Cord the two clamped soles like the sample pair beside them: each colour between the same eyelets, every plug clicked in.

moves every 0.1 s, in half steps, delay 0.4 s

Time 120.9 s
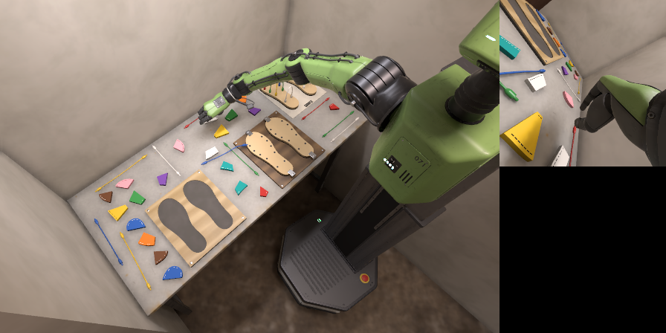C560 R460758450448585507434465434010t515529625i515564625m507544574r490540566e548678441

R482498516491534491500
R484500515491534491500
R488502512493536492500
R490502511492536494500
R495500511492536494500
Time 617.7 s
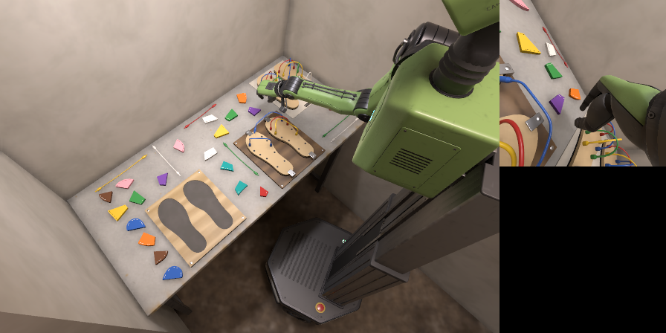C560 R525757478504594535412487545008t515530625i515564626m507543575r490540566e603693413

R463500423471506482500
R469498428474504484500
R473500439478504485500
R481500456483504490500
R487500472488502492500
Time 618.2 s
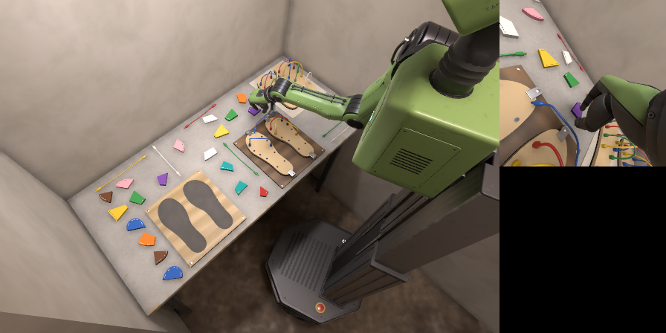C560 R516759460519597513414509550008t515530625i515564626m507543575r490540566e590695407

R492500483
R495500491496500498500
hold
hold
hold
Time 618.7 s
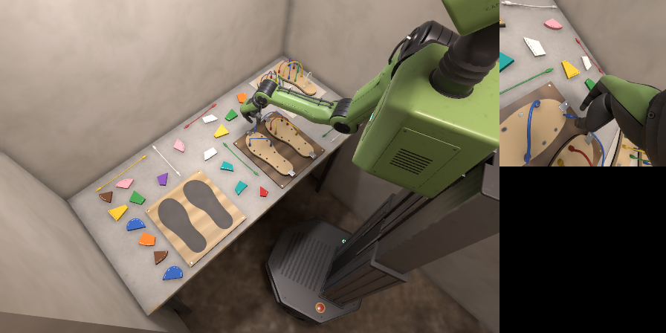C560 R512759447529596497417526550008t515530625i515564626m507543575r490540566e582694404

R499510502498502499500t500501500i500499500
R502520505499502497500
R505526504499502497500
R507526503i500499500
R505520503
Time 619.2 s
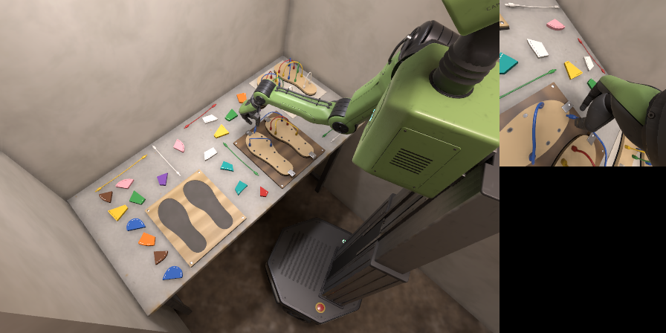C560 R511759447530595496418528550008t515530625i515564626m507543575r490540566e581694404

R504512502
R502506501
R501504498
hold
hold
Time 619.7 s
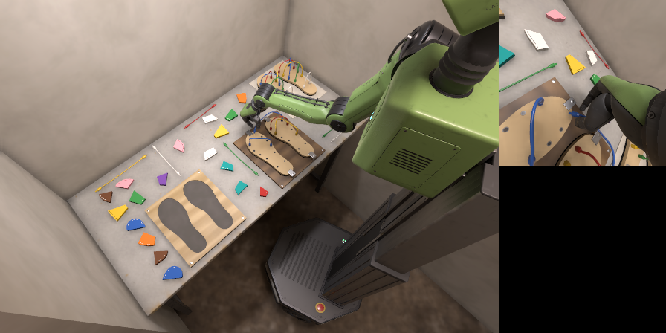C560 R512765447531595495419529551007t515531625i515562626m507543575r490540566e580693405

R500500500t500505500i500495500
Rt500506500i500494500
Rt501506500i501494500
Rt500506500i501493500
Rt500505500i501494500
Rt500503499i500497499
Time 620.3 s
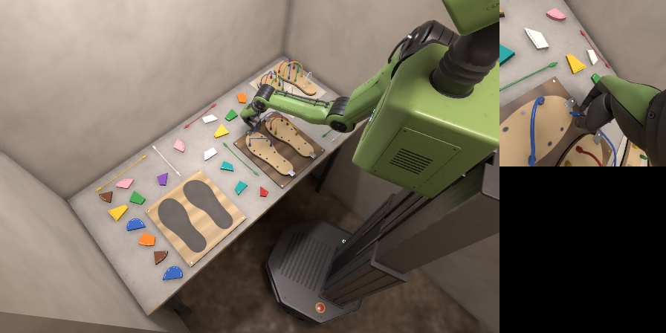C560 R513766447531595495419529550004t515533625i515560626m507543575r490540566e580693404

Rt500508498i501491498m500500499
Rt501509497i502490497m500500497r500500497
hold
Rt501504499i501495499m500500497r500500497
Ri500495498m500500497r500500497
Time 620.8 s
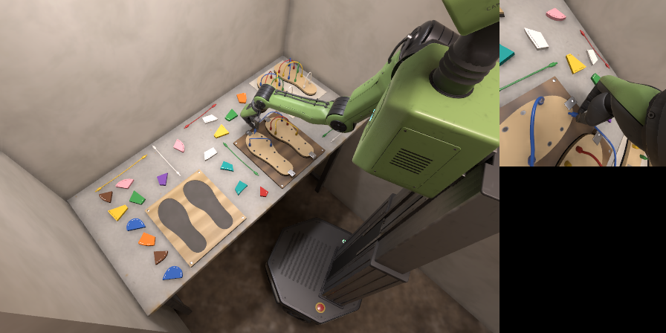C560 R513766447531595495419529550000t515540625i516553626m507543575r490540566e580693405

Rm500500497r500501498
Rt501505499i500499499m500500499r500501499
Rt501504499i500501500m500500502r500500502
Rm500500503r500499503
Rm500500503r500499503
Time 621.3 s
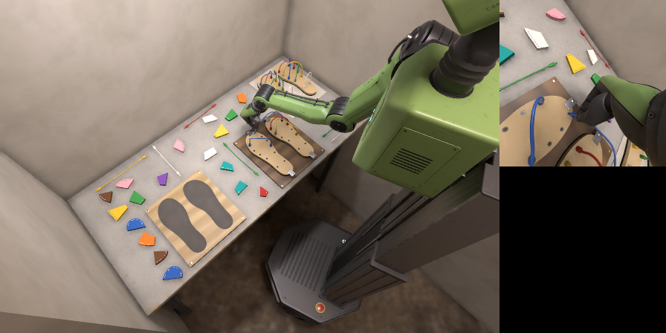C560 R513766447531595495419529551000t515539625i517550625m507543570r490540562e580693405

Rt500502500i499503501r500500502
Rt501497499i499508501m500500502r500500502
Rt501494499i499510500r500500502
hold
Rt500496500i499506499
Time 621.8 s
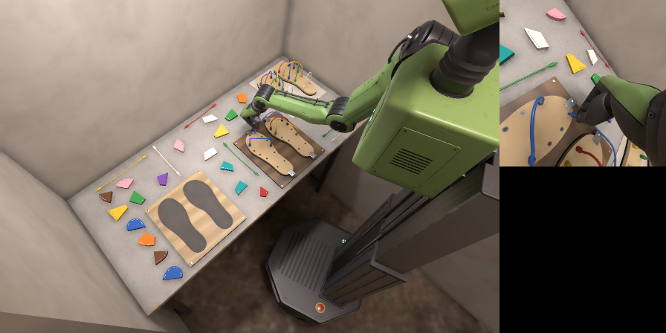C560 R513766447531595495419529550000t515539625i517550625m507543572r490540564e580693405

hold
hold
hold
hold
hold
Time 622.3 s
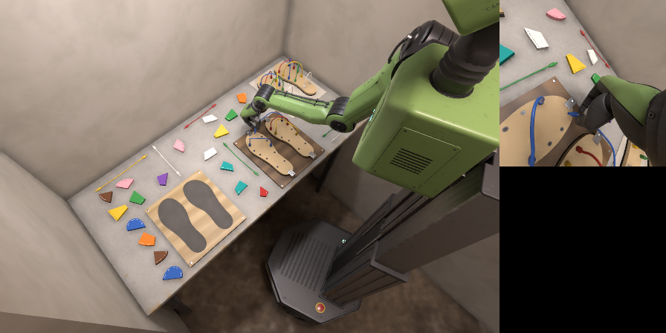C560 R513766447531595495419529550003t515533624i516560625m507543574r490540566e580693405

hold
hold
R502500501
R502502501t500505500i501496500
R502502501t500506500i501495500
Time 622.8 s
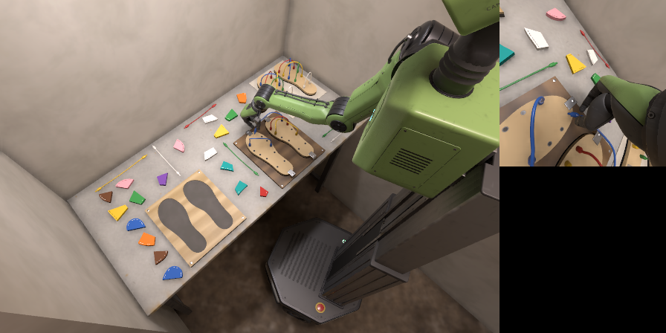C560 R513766447531595495419529550004t515533625i515560625m507543574r490540566e580693405

Rt500506500i501495500
Rt500505500i501495500
Rt499505500i500495500
Rt500503499i500497499
Rt500509497i501492497m500500499r500500499
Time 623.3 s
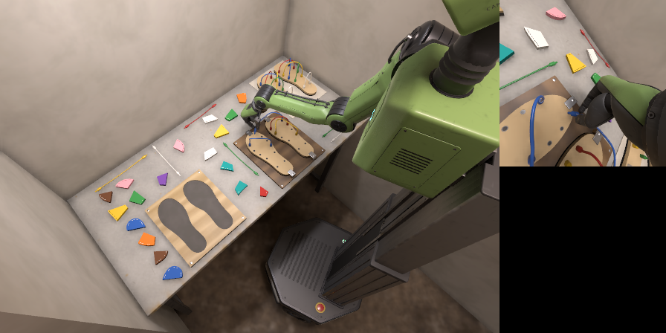C560 R513766447531595495419529551000t515538625i516556626m507543574r490540566e580693405

Rm500500497r500500497
R500500500
Rt500510498m500500497r500500497
Rm500500497r500501497
hold
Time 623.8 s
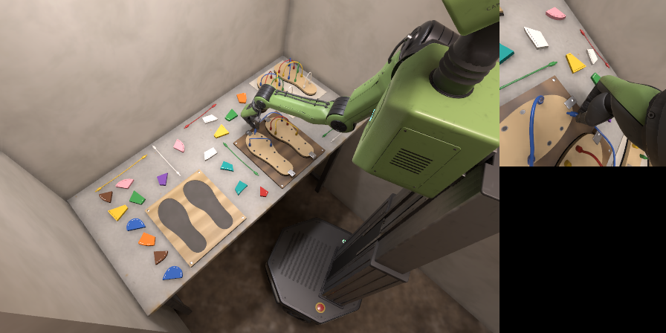C560 R513766448531595495419529551000t515538625i517553626m507543573r490540565e580693405

Rt500505498i500497499m499500500r500501500
Rt500498499i499503500m500500503r500499503
Rt500494499i499507500m500500505r500499505
Rt500494499i499509500
Ri499508498
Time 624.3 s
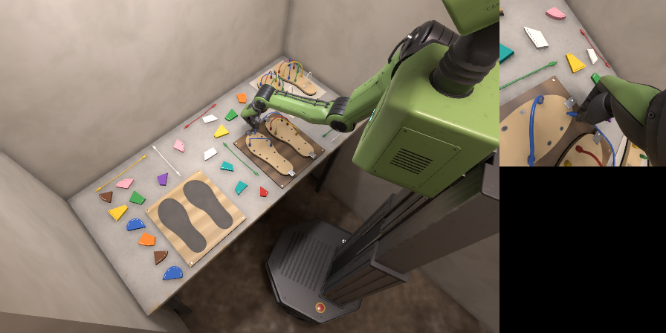C560 R513766448531595495419529551000t515539625i516554626m506543569r490541561e580693405

Ri500504499
Ri500501500
hold
hold
hold
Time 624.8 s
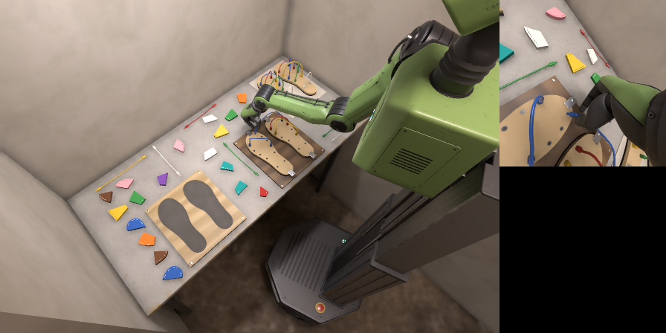C560 R513766448531595495419529551005t515533624i516561625m507543574r490540566e580693405

hold
R500502500
R501504498t500504500i500496500
Rt500505500i500495500
R501502498i500494500
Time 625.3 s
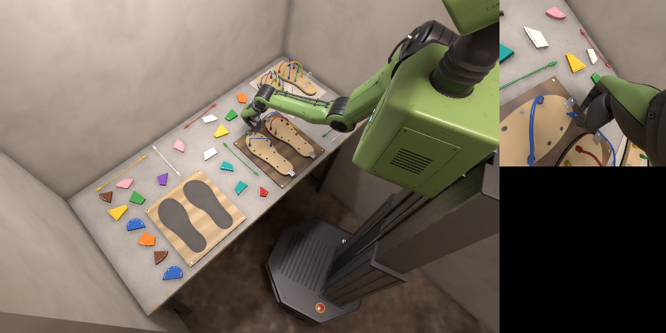C560 R513766448531595495419529551005t515532624i516561626m507543574r490540566e580693405

Rt500504500i501494500
Rt500504500i501494500
Rt500504500i501494499
Rt500503499i500496499
Rt500508497i501491497m500500498r500500498
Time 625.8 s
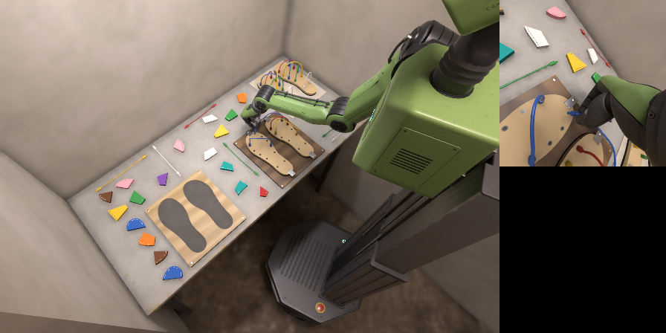C560 R513767447531595495419529551000t515537624i516556626m506543574r490540566e580693405

Rt500507498i501492498m500500497r500500497
Rm500500497
Rm500500497r500500497
Rm500500497
Ri501492498r500501498
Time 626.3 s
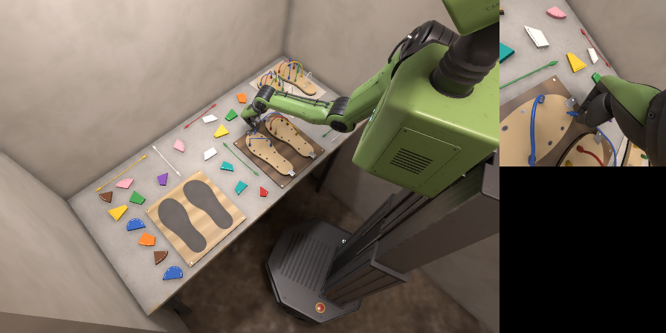C560 R513767447531595495419529551000t515537625i516553626m506543572r490540564e580693405

Rt500508498m500500498r500501498
Ri501492497
R500498500m500501498r500501498
R501492503502498501500t500509497i501492497
R501482507504496502500t501511497i502491497
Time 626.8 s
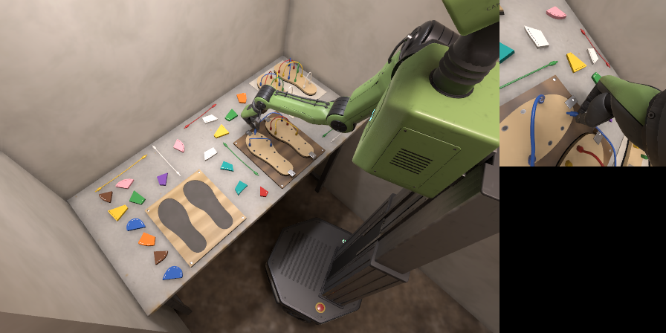C560 R513767447531595495419529551000t515537625i516552626m507543568r490541561e580693405

R506466511509490504500
R509450513516484508500
R515448509520478509500i501492497
R518454504524476511500i500493498
R521464497524474511500i500492497
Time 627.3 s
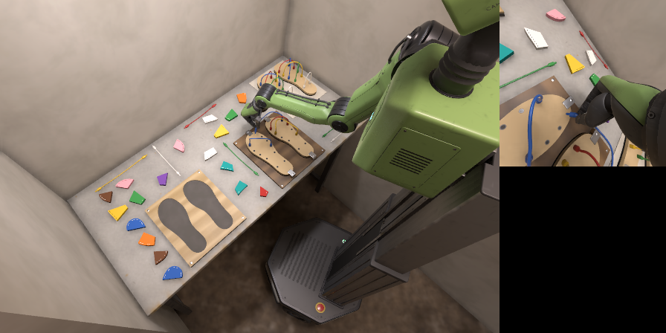C560 R513763449529596500416526549000t515537625i517551625m507544566r490542559e583694404

R524472491524472511500m500500501
R528478487524472511500r500500501
R530482483524474511500i501493498
R531484481524474511500t501511497i501492497
R532488479524474509500i501493498
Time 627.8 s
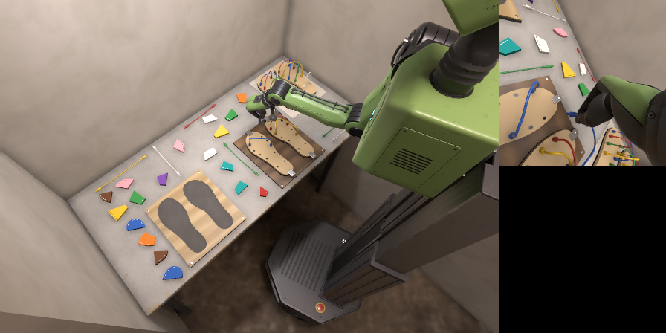C560 R518751450517595525406508532000t515536625i517551625m507544566r490542559e598697400

R532492478524474509500
R533496476524474509500
R533502471525474512500
R533508471525476512500
R534514469525476512500
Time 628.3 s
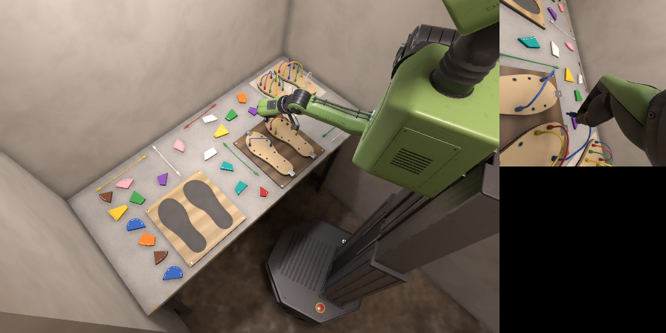C560 R526747446499588548400495508000t514537625i517551626m507544567r490542560e616697393

R535522468528478511500
R535528468528480511500
R533530471530482512500
R532530479530484512500
R529532489529486509500
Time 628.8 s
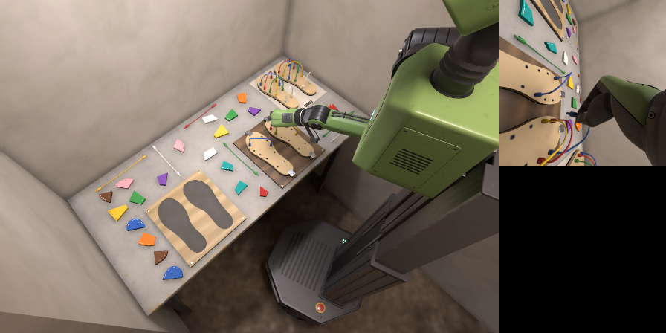C560 R534749439478573565402486483000t514537625i517552626m507544567r490542560e631694385

R520536500523492508500
R510538507514496504500
R501530507
R497518501502500501500
R498510499
